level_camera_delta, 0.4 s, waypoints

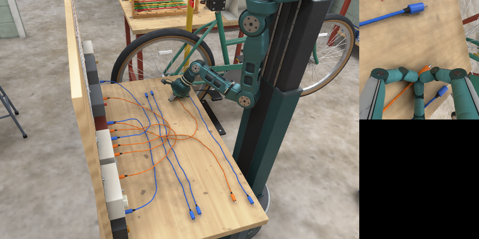R 20 931 1245, -23 84 50, 60 -28 75, 5, tips 0 -11 137, 9 5 134, -10 6 137. Base. Camera 938, 3 66 75, 100 -5 0

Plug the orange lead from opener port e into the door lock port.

R503480493500500500495t500506496i495497498m506496494 B500500500
